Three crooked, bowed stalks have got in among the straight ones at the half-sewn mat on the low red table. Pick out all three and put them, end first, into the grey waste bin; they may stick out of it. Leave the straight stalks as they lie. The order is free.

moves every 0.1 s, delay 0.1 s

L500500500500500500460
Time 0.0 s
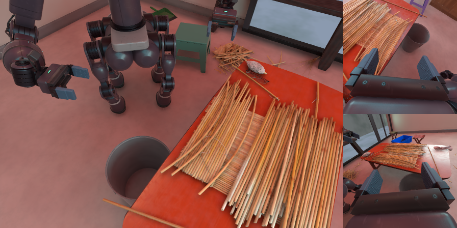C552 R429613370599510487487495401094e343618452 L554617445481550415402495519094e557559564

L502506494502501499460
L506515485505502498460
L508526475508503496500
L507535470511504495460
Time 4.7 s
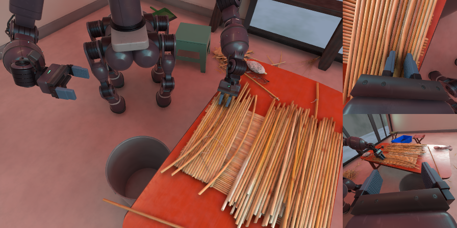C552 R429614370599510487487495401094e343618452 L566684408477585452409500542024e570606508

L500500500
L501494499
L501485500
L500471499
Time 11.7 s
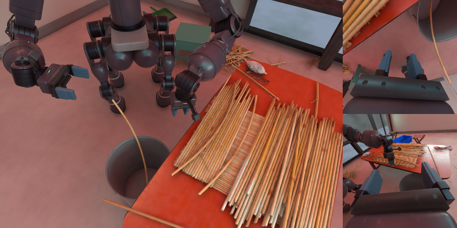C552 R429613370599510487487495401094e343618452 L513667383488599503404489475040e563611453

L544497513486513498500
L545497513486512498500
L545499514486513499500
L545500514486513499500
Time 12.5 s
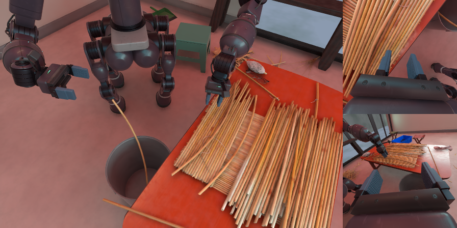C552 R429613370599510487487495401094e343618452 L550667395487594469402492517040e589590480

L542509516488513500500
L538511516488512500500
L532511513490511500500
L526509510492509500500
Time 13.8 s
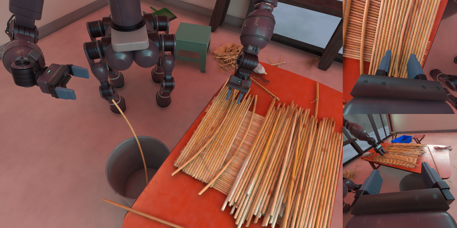C552 R429613370599510487487495401094e343618452 L574675404476584452410500544040e598572485

L500520500e495512492
L500517499
L500514500
L500510501
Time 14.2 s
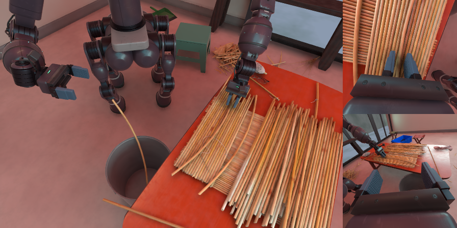C552 R429613370599510487487495401094e343618452 L574682404476584452410500544024e596577482

L500506500
hold
hold
L500502500500500500476
hold
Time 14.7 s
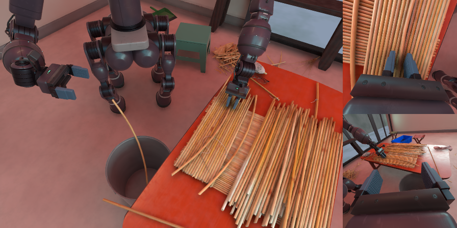C552 R429613370599510487487495401094e343618452 L574684404476584452410500544024e595579482

hold
hold
hold
hold
L500500500
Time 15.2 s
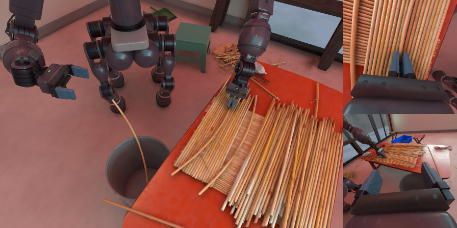C552 R429613370599510487487495401094e343618452 L574684404476584452410500544008e595579481

L500494500
L500485500
L500472499
L500464500
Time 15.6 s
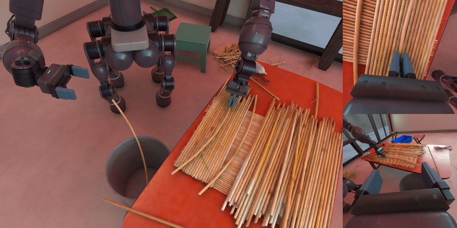C552 R429613370599510487487495401094e343618452 L574680404476584452410500544008e596577482

L499467500
L499475500
L499487500
hold
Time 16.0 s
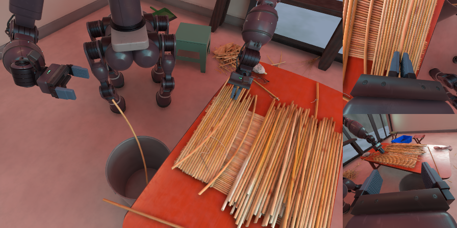C552 R429613370599510487487495401094e343618452 L574668404477584452410500544008e600568485

hold
hold
L491491501502500502500
L480482503504499504500
L470473505506499506500e505484501
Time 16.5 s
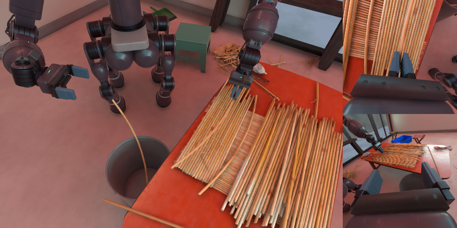C552 R429613370599510487487495401094e343618452 L572666404475585453410499544008e600566485

L464469507508498507500e505482499
L459466507509498508500e504484498
L456465508509497508500e503487498
L454467509510496507500e502492496
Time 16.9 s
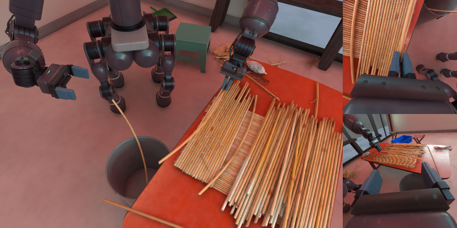C552 R429613370599510487487495401094e343618452 L558654406469586461410486541008e602560486

L454468508511496506500
L452470508512496506500
L451473508513495506500
L449477506514493504500
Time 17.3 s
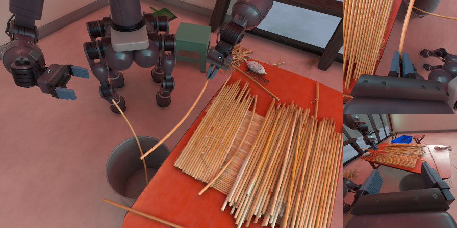C552 R429613370599510487487495401094e343618452 L539640410463589472409472532008e603559484

L448481504515493503500
L448488502515492502500e483544473
L449494500516491501500
L451501496516490499500
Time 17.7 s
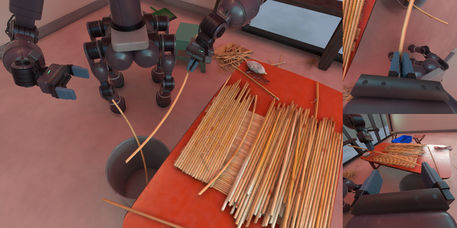C552 R429613370599510487487495401094e343618452 L518633412461591487408463515008e598573477

L453507493516490498500
L455515490516490498500
L457521487516490497500
L460526484515490496500
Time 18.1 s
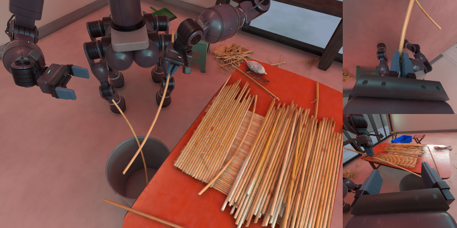C552 R429613370599510487487495401094e343618452 L498635409463593503407463493008e584594461

L463530481515490496500
L467535478514490496500
L470538476513490495500
L473539475511490495500
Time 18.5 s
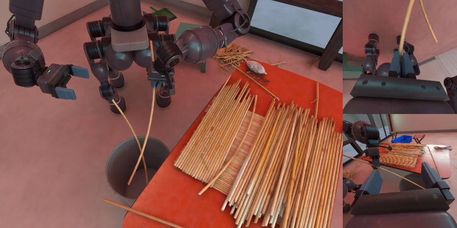C552 R429613370599510487487495401094e343618452 L483648402467592519408472472008e565608448

L475540474510491495500
L478542472510491496500
L480542471509492496500
L483540472508492496500
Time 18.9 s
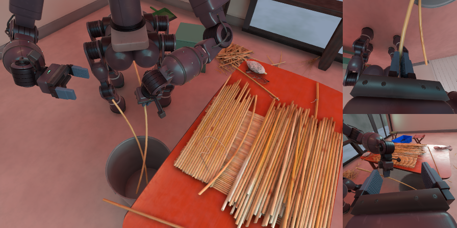C552 R429613370599510487487495401094e343618452 L472665391470590530411485457008e547614438

L485538473506493496500
L488535476505494497500
L491531478504495497500
L494524482503496498500
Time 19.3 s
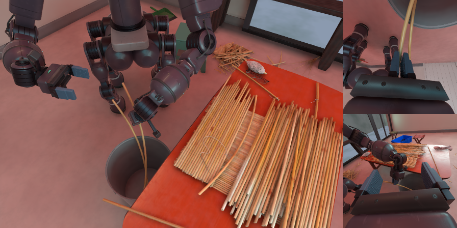C552 R429613370599510487487495401094e343618452 L465681380471588537416494447008e530614428

L495518487502497498500
L497512491501497499500
L498507494
L500504497
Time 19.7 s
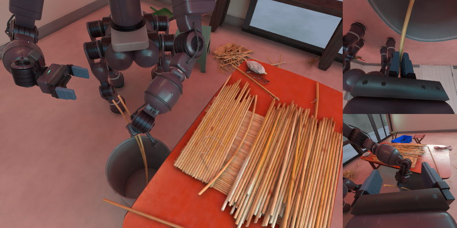C552 R429613370599510487487495401094e343618452 L463689374471587540418499443008e518612422

hold
hold
hold
L500500500500500500532
hold
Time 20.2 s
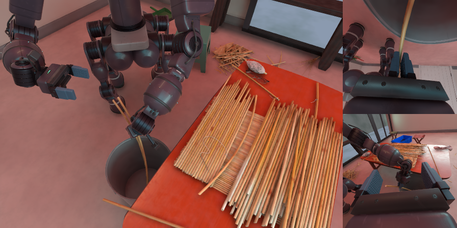C552 R429613370599510487487495401094e343618452 L463690373471587539419499442008e517612422

hold
hold
hold
hold
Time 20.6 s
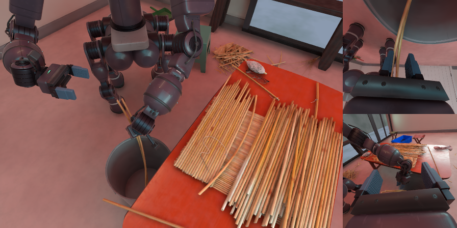C552 R429613370599510487487495401094e343618452 L463690373471587539419499442040e517612422

L502495498
L505488495
L511480492499501499500
L517476493497502499500
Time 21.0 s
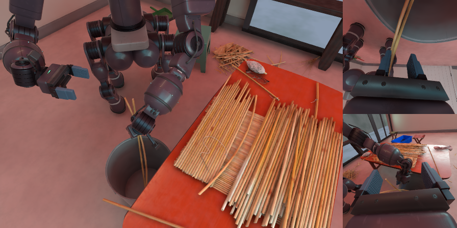C552 R429613370599510487487495401094e343618452 L464688372471587539419499442040e519611422

L526475497493503498500
L535476502490505498500
L543478507488507497500
L549480509486509497500
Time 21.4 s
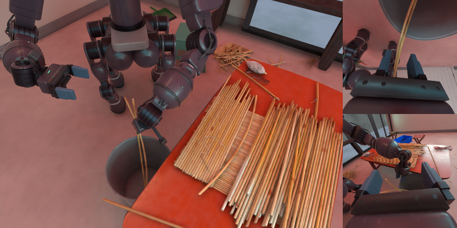C552 R429613370599510487487495401094e343618452 L474677371475591532416496446040e533610424

L552483511485510496500
L554484510484510496500
L554487509485510497500
L555489509485511497500
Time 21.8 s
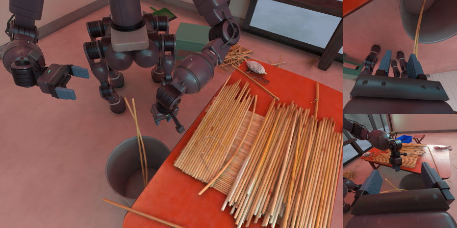C552 R429613370599510487487495401094e343618452 L494670375483598514409490459040e556606434

L555491508486511497500
L556492508486511497500
L556493507486511497500
L556496507486512497500
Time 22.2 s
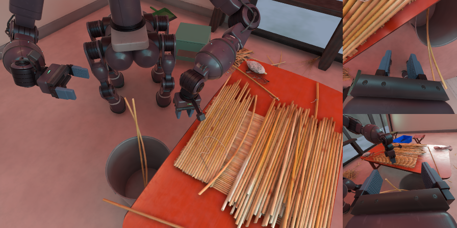C552 R429613370599510487487495401094e343618452 L517665378488599495404488476040e575597446

L555498507487512497500
L556499507488512498500
L556501507488512498500
L556503506488512498500
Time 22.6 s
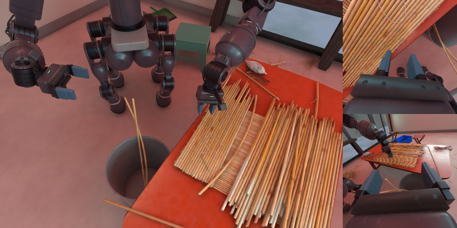C552 R429613370599510487487495401094e343618452 L540664381490597478401489496040e589586459

L555505506488512499500
L555505506488512499500
L553507507489512499500
L548508507490512499500
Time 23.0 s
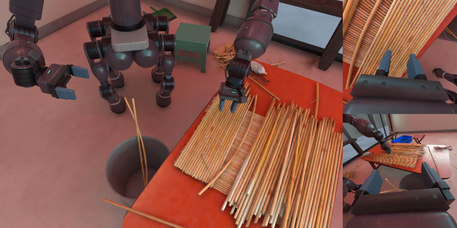C552 R429613370599510487487495401094e343618452 L563665384487592464401492515040e596575468

L543509506491511500500
L537508505493509500500
L532507503494508499500
L529507504494507499500e497513515
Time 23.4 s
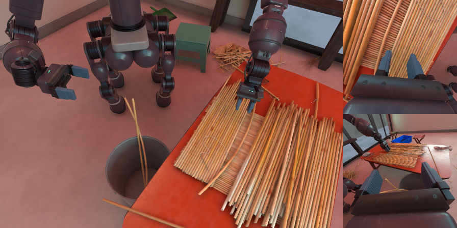C552 R429613370599510487487495401094e343618452 L582669386482587455405496530040e599569470

L527507504494507500500e493522520
L525508505495507500500e491524519
L519505502496506500500
L512505503498504500500
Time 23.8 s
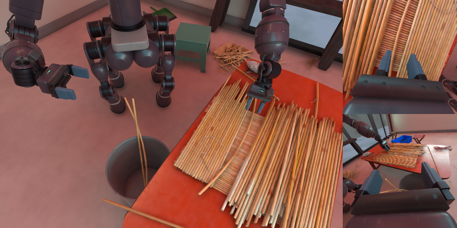C552 R429613370599510487487495401094e343617452 L593671388477583450408499540040e597576476

L506501500
hold
hold
hold
